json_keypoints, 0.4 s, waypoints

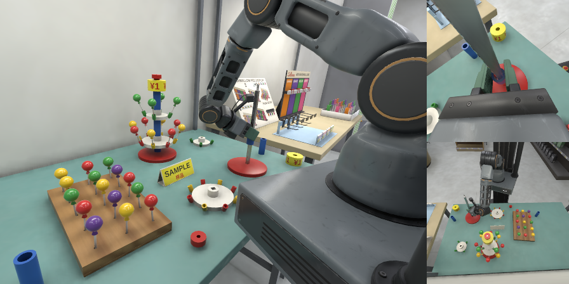R 513 -108 137, -14 -87 -47, -99 17 -1, 25. Base. Camera -72 400 365, 81 -49 -34, -49 -87 7
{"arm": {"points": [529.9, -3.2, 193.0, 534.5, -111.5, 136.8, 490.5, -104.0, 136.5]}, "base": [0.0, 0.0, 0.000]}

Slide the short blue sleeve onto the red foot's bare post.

{"arm": {"points": [529.5, -3.5, 123.2, 522.5, -109.6, 66.6, 502.4, -106.2, 66.5]}, "base": [0.2, 0.0, 0.000]}
